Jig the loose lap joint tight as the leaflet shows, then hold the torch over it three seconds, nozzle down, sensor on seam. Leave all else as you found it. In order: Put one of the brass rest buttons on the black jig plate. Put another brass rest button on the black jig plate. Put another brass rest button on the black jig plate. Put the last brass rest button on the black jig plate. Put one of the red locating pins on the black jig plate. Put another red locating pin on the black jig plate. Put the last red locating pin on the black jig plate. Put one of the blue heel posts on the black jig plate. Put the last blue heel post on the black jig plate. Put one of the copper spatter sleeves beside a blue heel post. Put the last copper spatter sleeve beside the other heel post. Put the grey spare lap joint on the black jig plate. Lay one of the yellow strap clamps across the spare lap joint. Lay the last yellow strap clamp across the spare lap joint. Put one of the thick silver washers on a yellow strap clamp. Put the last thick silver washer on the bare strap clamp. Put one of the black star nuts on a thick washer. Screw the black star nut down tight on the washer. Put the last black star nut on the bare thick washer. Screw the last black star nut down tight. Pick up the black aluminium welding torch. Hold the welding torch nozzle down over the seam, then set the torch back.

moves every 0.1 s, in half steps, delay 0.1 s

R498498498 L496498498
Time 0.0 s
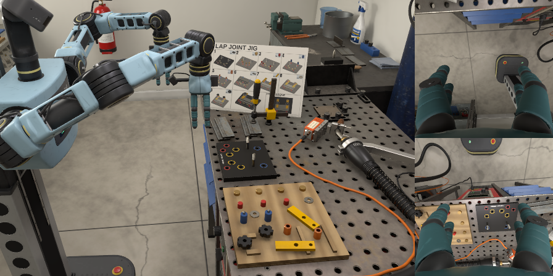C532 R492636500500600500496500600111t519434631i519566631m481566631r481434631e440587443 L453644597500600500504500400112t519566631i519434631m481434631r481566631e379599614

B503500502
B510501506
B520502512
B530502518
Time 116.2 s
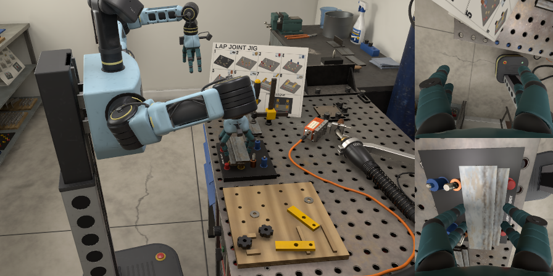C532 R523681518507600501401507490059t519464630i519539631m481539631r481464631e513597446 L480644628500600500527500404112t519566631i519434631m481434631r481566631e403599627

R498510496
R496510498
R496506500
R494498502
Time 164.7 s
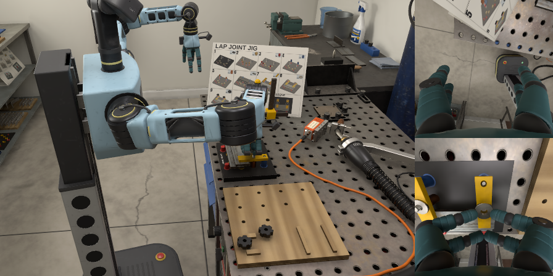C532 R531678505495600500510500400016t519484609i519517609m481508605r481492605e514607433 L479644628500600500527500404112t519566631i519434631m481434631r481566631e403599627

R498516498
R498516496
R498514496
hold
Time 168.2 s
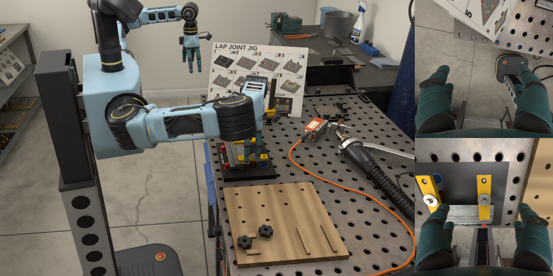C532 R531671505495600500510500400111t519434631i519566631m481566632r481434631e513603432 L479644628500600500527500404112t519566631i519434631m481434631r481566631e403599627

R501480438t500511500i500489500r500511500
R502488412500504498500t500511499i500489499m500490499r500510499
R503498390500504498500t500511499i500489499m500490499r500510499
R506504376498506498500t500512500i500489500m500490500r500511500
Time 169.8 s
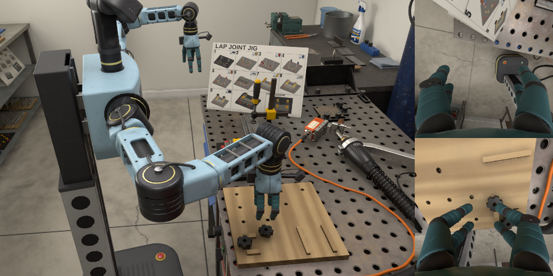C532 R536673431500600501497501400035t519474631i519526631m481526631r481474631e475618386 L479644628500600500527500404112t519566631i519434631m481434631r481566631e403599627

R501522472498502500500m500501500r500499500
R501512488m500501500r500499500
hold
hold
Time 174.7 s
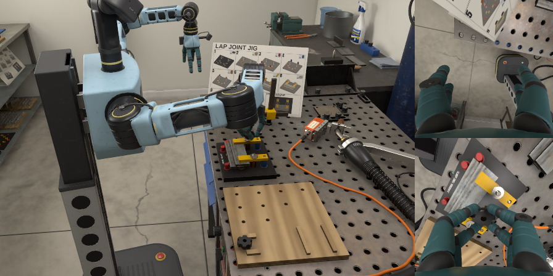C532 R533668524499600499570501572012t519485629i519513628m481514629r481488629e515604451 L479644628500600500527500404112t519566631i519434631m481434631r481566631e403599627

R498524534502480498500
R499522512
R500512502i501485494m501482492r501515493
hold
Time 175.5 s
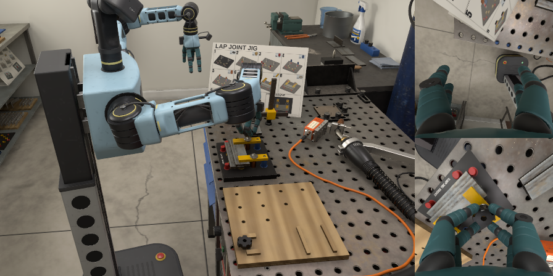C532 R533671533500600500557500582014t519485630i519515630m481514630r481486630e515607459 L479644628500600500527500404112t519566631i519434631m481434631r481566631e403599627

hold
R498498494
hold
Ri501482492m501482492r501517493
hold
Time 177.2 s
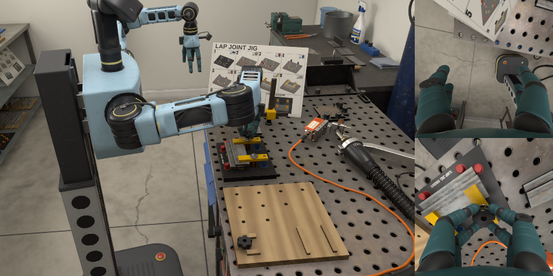C532 R534673533500600500548500588013t519485629i519515630m481514630r481486630e515609459 L479644628500600500527500404112t519566631i519434631m481434631r481566631e403599627

R498502498500634500500i501482492m501483492r501517493e498490506
R498502498502638500500t499511496i501482492m501483492r501517493
R498502498500640500500i501482492m501483492r501517492
R498502498500642500500i501482492m501483492r501518492
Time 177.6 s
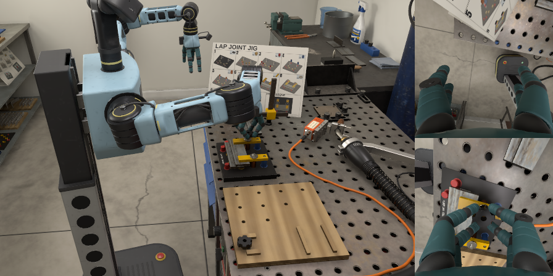C532 R534673533500600500596500530013t519485630i519515630m481514630r481486630e515607459 L479644628500600500527500404112t519566631i519434631m481434631r481566631e403599627

R500502498500642500500i501482492m501483492r501517492e496486506
R500502498500640500500i501482492m501483492r502517492
R500502498500640498500i502483492m502483492r502518492
R500502498500640498500i502483492m502483492r502518492
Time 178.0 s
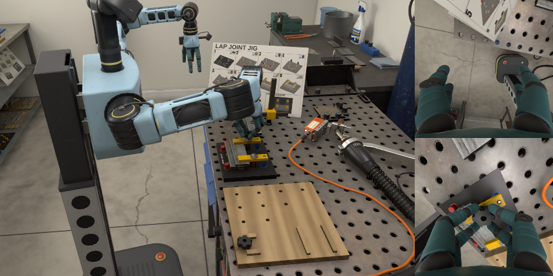C532 R534673533500600500587500450013t519485630i519515630m481513630r481486630e515605460 L479644628500600500527500404112t519566631i519434631m481434631r481566631e403599627

R500502498500642498500i502483492m502483492r502518492
R500502498500642500500i502483492m502483492r502518492e496484508
R500502498500640500500i502482492m502483492r502518492
R502502498500640500500i502482492m502483492r502518492
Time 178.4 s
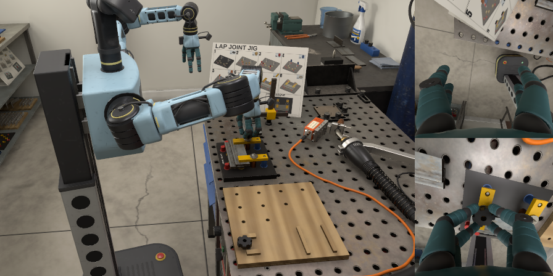C532 R533674533500600500522500402014t519485630i519515629m481513630r481486630e514603460 L479644628500600500527500404112t519566631i519434631m481434631r481566631e403599627

R502502498500640498500i502482492m502483492r502517492
R502502498500642500500i502482492m502483492r502517492
R502502498500642500500i502482492m502483492r502517492e491480512
R502502496500642500500i502482492m502483492r502517492
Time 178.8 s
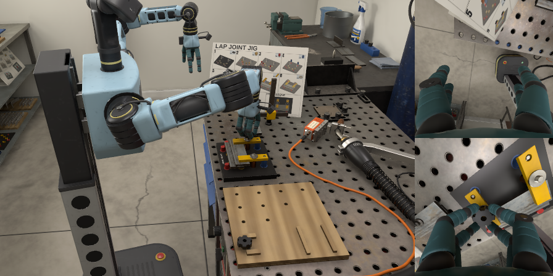C532 R533674533500600500444500417013t519485630i519515630m481514630r481486630e513600461 L479644628500600500527500404112t519566631i519434631m481434631r481566631e403599627

R502502496500640500500i502482492m502483492r502517493
R500502496500640500500i502482492m502483492r502517493
R500502496500640500500i502482492m502483492r502517493
R500502496498642500500i502482492m502483492r502517493
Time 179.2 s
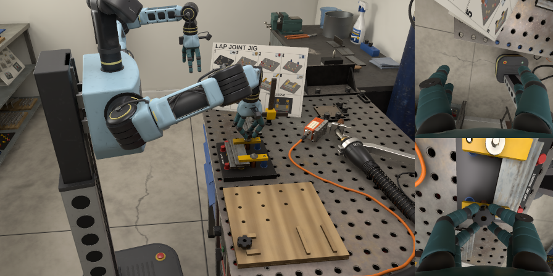C532 R533674533500600501401500485013t519485630i519515630m481514630r481486630e512596462 L479644628500600500527500404112t519566631i519434631m481434631r481566631e403599627

R500502496498642500500i502482492m502483492r502517493
R500502496500642500500i502482492m502483492r502517493e485474519
R500502496500640500500i502482492m502483492r502517493
R500502496500640500500i502482492m502483492r502517493
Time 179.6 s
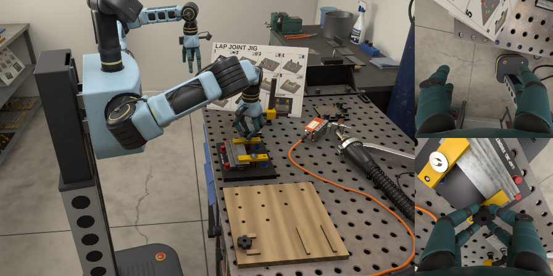C532 R534674533500600500422500563013t519485630i519515630m481514630r481486630e510593464 L479644628500600500527500404112t519566631i519434631m481434631r481566631e403599627

R500502496500634500500t499508497i502486495m502487495r502513495
R500502496500604500500t500503499i501495498m501496498r501504498
R498502496500568500500t500499500i500501500m500501500r500499500
R498502496500534500500t500497500i500503500m500503500r500497500
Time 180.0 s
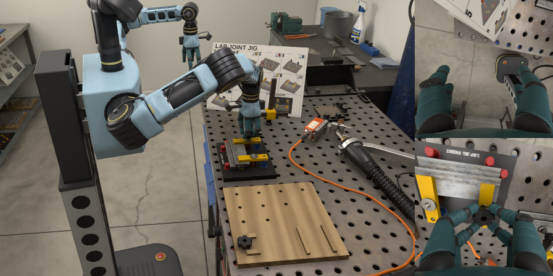C532 R534674533500600500482500598015t520485630i519516630m481514630r481485630e507589467 L479644628500600500527500404112t519566631i519434631m481434631r481566631e403599627

Rt500495500i500505500m500505500r500495500
Rt499489501i500510501m500511501r500489501
Ri500511501m500512501r500489501
Rt499494501i500507501m500508501r500493501
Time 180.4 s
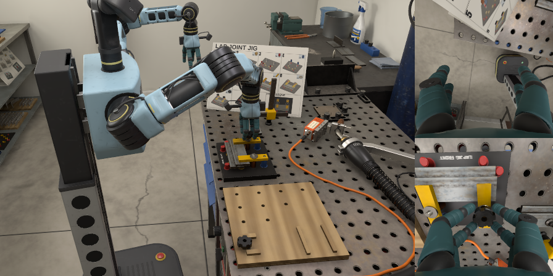C532 R534674533500600500491500600031t519476630i519523630m481522631r481478630e507588468 L479644628500600500527500404112t519566631i519434631m481434631r481566631e403599627

Ri500502500m500503500
hold
R500498498500492500500
R500500498500452500500
R498500498500408500500
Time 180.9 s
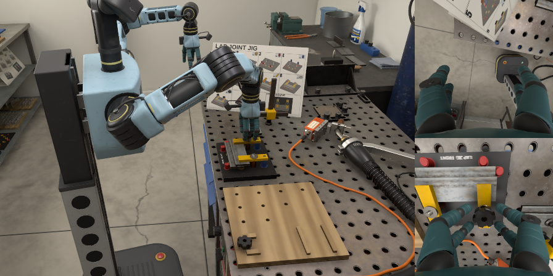C532 R534674533500600500490500600038t518473631i519527631m481527631r481473631e507588468 L479644628500600500527500404112t519566631i519434631m481434631r481566631e403599627

R498500498500374500500
R498498498500360500500
R500498496500356500500
R498500496500356500500
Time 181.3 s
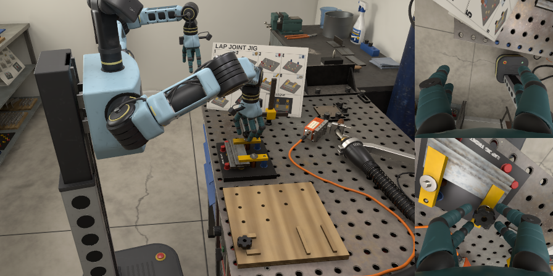C532 R534674533500600500433500574038t518473631i519527631m481527631r481473631e509591465 L479644628500600500527500404112t519566631i519434631m481434631r481566631e403599627

R498500498500356500500
R498500498500356500500
R498500498502356500500e508520492
R498498498502354500500
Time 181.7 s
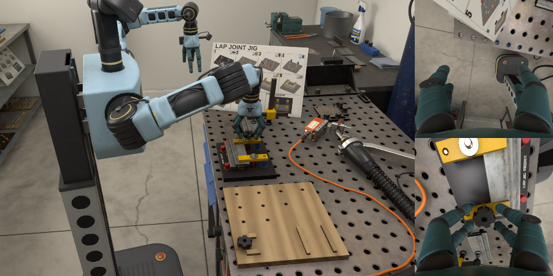C532 R534674533500600500400500498038t518473631i519527631m481527631r481473631e512596463 L479644628500600500527500404112t519566631i519434631m481434631r481566631e403599627

R498498498500354500500
R498498496500354500500
R498500496500356500500
R500500498502356500500
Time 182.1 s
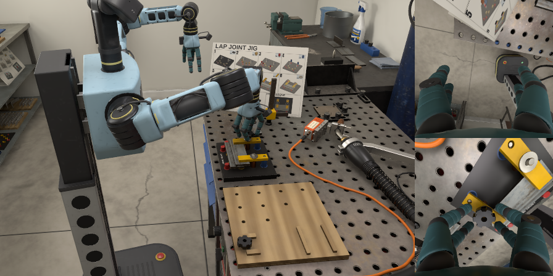C532 R534674533500600500436500423038t518473631i519527631m481527631r481473631e513599462 L479644628500600500527500404112t519566631i519434631m481434631r481566631e403599627

R498500498502356500500
R498498498502354500500e504512498
R498500496500354500500
R498500498500354500500
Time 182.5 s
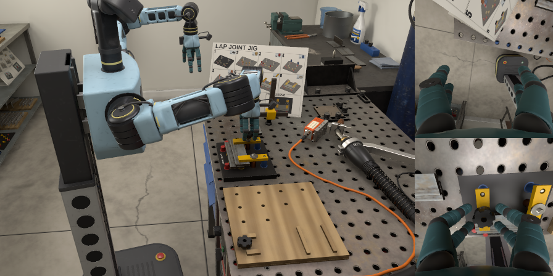C532 R534674533500600500516500401038t518473631i519527631m481527631r481473631e514603460 L479644628500600500527500404112t519566631i519434631m481434631r481566631e403599627

R498500498500356500500
R500498498502356500500
R500498496502356500500
R498498498502354500500
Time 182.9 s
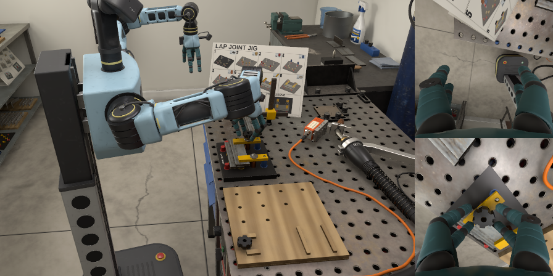C532 R534674533500600500585500448038t518473631i519527631m481527631r481473631e515605460 L479644628500600500527500404112t519566631i519434631m481434631r481566631e403599627

R498500498500354500500
R498500498500356500500e502512504
R498500498500356500500
R498498498500362500500t500506500i500495500m500495500r500506500
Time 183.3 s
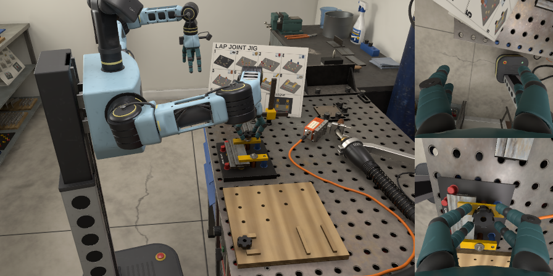C532 R534674533500600500595500531038t518473631i519527631m481527631r481473631e515608459 L479644628500600500527500404112t519566631i519434631m481434631r481566631e403599627

R498498496500394500500t500512500i500489500m500489500r500512500
R498500496500432500500t500512500i500489500m500489500r500512500
R498500498500466500500t500501500i500498500m500498500r500502500
Rt500504498i500493497m500493497r500507497
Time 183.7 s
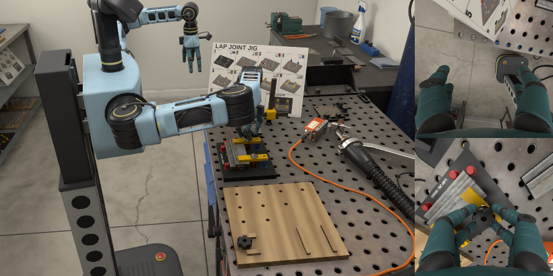C532 R534674533500600500556500583020t518482631i519519631m481519631r481482631e515609459 L479644628500600500527500404112t519566631i519434631m481434631r481566631e403599627

Rt500508496i500486495m500487495r500514494
Rt500509496
hold
Rt500507498i500489496
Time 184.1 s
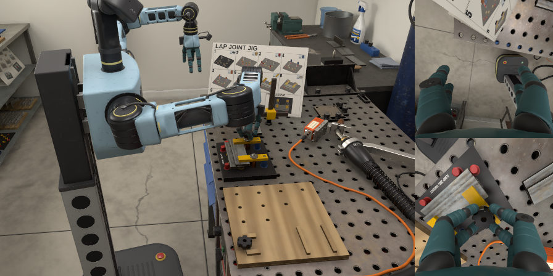C532 R534674533500600500551500586015t519484630i519516630m481515629r481484630e515609459 L479644628500600500527500404112t519566631i519434631m481434631r481566631e403599627

R500498498500526500500
R500498498500572500500e498492504
R500498498500612500500
R500498498502636500500i500488495m500489496r500514494
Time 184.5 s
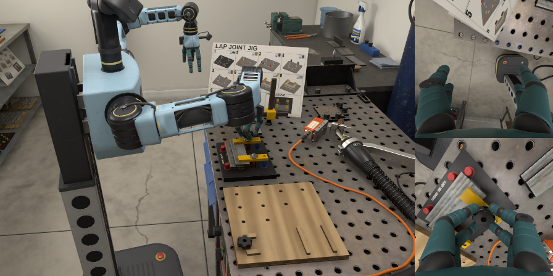C532 R534674533500600500569500572015t519484630i519516630m481515629r481484630e515609459 L479644628500600500527500404112t519566631i519434631m481434631r481566631e403599627

R498498496500642498500t499509497i500486494m500487495r500516493
R498498498500644498500t499510496i500484493m500485494r500518492e496482504
R498498498500646500500t499511495m500484493r500519491
R500498498500646500500t500511496i500484493
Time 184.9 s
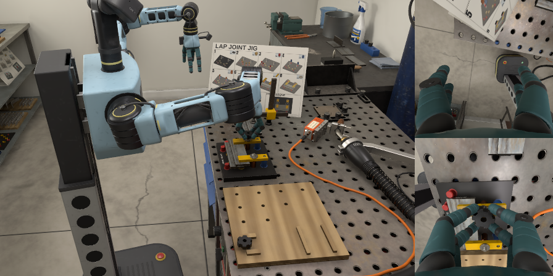C532 R534674533500600500600500497014t519485630i519515629m481515629r481485630e515607459 L479644628500600500527500404112t519566631i519434631m481434631r481566631e403599627

R500498498500646500500
R500498498500646498500
R500498498500646498500
R500498498500646498500
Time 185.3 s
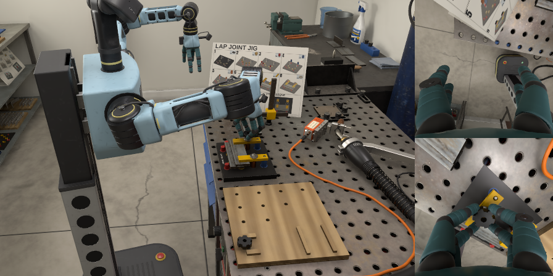C532 R533674533500600500563500422013t519486629i519515629m481515629r481485630e515605460 L479644628500600500527500404112t519566631i519434631m481434631r481566631e403599627

R500498498500646500500e494480508
R500498498500646500500
R500498498500646500500
R500498498500644500500
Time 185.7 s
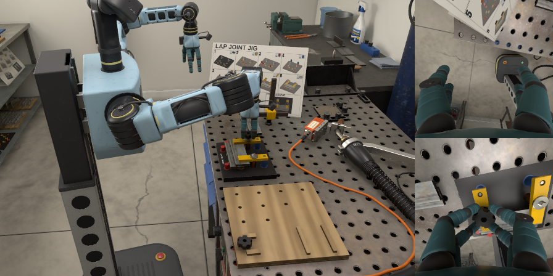C532 R533674533500600500482500402013t519486629i519515629m481515629r481485630e514602461 L479644628500600500527500404112t519566631i519434631m481434631r481566631e403599627

R500498498500644498500
R500498496500646498500t499509496i501483492
R500498496500646500500e491478512
R500498496500646500500
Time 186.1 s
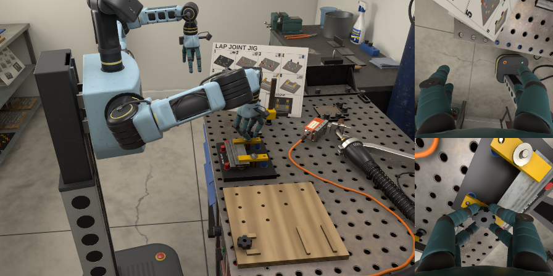C532 R533675533500600500414500450013t519486629i519515629m481515629r481485630e513599462 L479644628500600500527500404112t519566631i519434631m481434631r481566631e403599627

R500498496500646500500
R500498496500646500500
R500498498500646500500
R500498496500646500500
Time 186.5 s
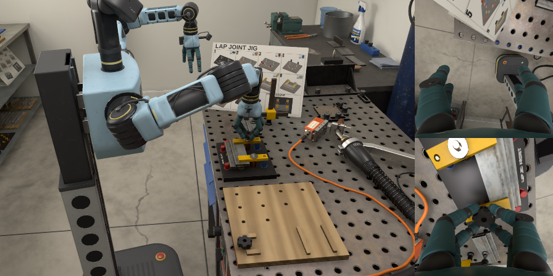C532 R534675533500600500406500533013t519486629i519515629m481515629r481485630e511595463 L479644628500600500527500404112t519566631i519434631m481434631r481566631e403599627

R500498496500644500500e483474521
R500498498500644500500
R500496498500624500500t500505499i500491497m500492497r500509497
R500496496500588500500t500501500i500500501m500501500r500499500
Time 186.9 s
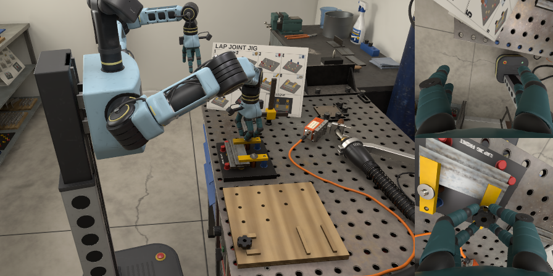C532 R534675533500600500462500593014t519485629i519515629m481515629r481485630e508591466 L479644628500600500527500404112t519566631i519434631m481434631r481566631e403599627

R500498496500550500500t500498500i500502500m500502500r500498500
Rt500496500i500504500m500504500r500496500
Rt500491500i500508500m500508500r500492500
Rt499489501i500510501m500510501r500491501
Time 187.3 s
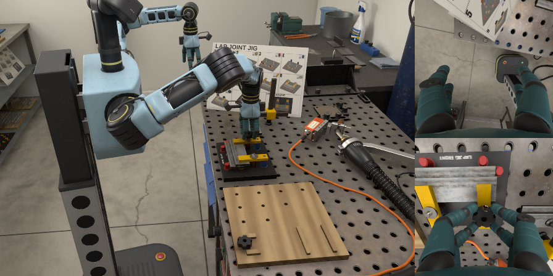C532 R534674533500600500492500600021t519482630i519519630m481519630r481482630e507588467 L479644628500600500527500404112t519566631i519434631m481434631r481566631e403599627

R498498498500500500500t499493501i500509501m500507501
Ri500504501
R496498498500492500500i500501500
R498498498500452500500r500499500
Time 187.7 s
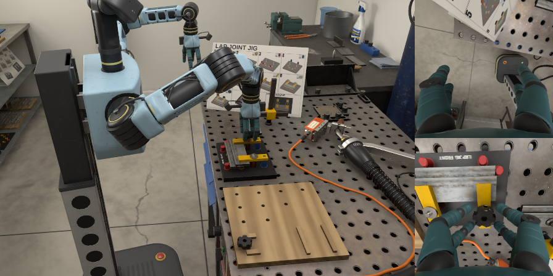C532 R534674533500600500492500600038t518473631i519528631m481526631r481474631e507588468 L479644628500600500527500404112t519566631i519434631m481434631r481566631e403599627

R498500498500406500500i500499500r500499500
R498500498500374500500
R498500498500360500500
R498498496500356500500
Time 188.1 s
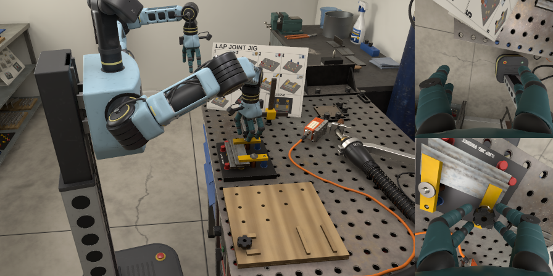C532 R534674533500600500442500582038t518473631i519527631m481526631r481473631e509591466 L479644628500600500527500404112t519566631i519434631m481434631r481566631e403599627

R498500498500356500500
R498500498500356500500
R498500498500356500500
R498498496502354500500
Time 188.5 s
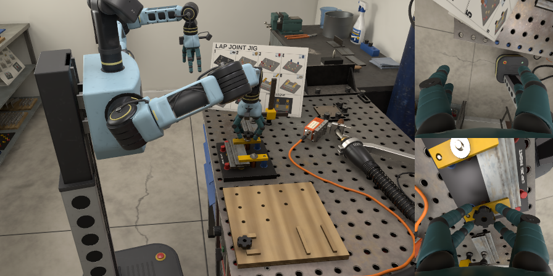C532 R534674533500600500400500510037t518473631i519527631m481526631r481473631e511595464 L479644628500600500527500404112t519566631i519434631m481434631r481566631e403599627

R498498496500354500500e508518492
R498498498500354500500
R498500498500356500500
R498500498500356500500
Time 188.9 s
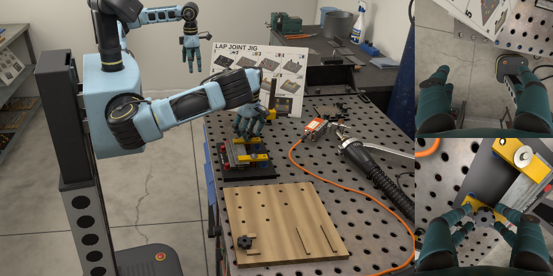C532 R534674533500600500428500431037t518473631i519527631m481527631r481473631e513599462 L479644628500600500527500404112t519566631i519434631m481434631r481566631e403599627

R500500498502356500500
R500500498502354500500
R498500496500354500500e504516498
R498498496500354500500
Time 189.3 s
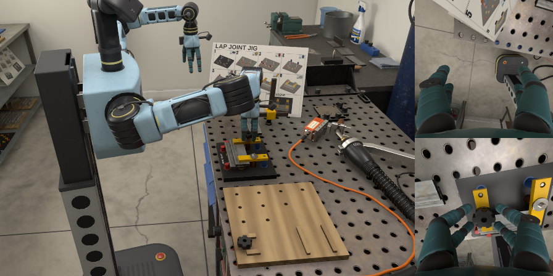C532 R534674533500600500505500400037t518473631i519527631m481527631r481473631e514603461 L479644628500600500527500404112t519566631i519434631m481434631r481566631e403599627

R498498498500354500500
R498498498502356500500
R498500498502356500500
R498500498500356500500
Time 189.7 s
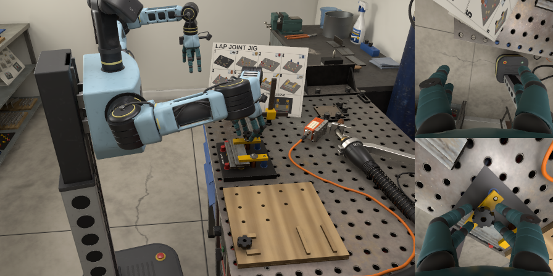C532 R534674533500600500579500439037t518473631i519527631m481527631r481473631e515605460 L479644628500600500527500404112t519566631i519434631m481434631r481566631e403599627

R498500498500354500500e502510504
R500498498500354500500
R498498498500354500500
R498500496500356500500
